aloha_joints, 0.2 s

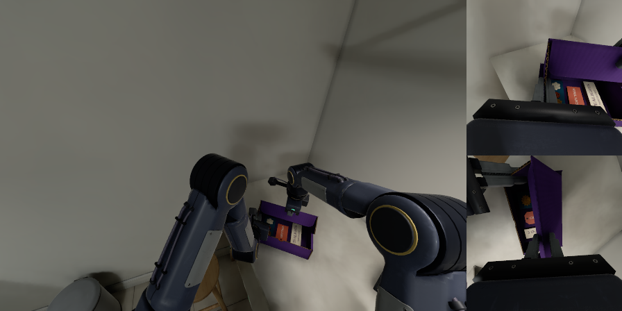R joints -33 45 -15 81 -16 53 -56, 555 -38 186, 20 -1 -98, 98 -5 20, 20. L joints -32 53 -16 125 25 -57 -11, 534 81 118, 90 -2 -44, -2 -100 1, 2. Torso joints 529. Base. Camera 56 29 761, 78 27 -57, 33 -94 0
[-0.551, 0.922, -0.271, 2.179, 0.442, -0.989, -0.189, 0.02, -0.578, 0.788, -0.260, 1.418, -0.287, 0.916, -0.982, 0.18, 0.529, 0.000, 0.000, 0.000]

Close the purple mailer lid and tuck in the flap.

[-0.550, 0.904, -0.269, 2.183, 0.434, -0.973, -0.191, 0.00, -0.650, 0.772, -0.336, 1.550, -0.371, 0.702, -0.875, 0.17, 0.529, 0.000, 0.000, 0.000]
